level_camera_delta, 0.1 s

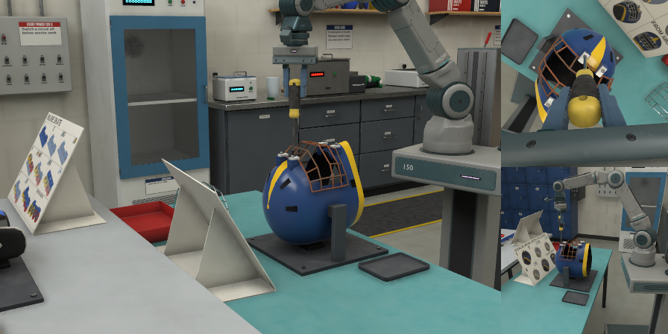R 114 134 1493, -1 100 1, -96 -1 27, 31. Base. Camera 1331, 0 22 98, 100 1 0

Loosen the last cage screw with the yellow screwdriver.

R497504500501444499490 B500500500
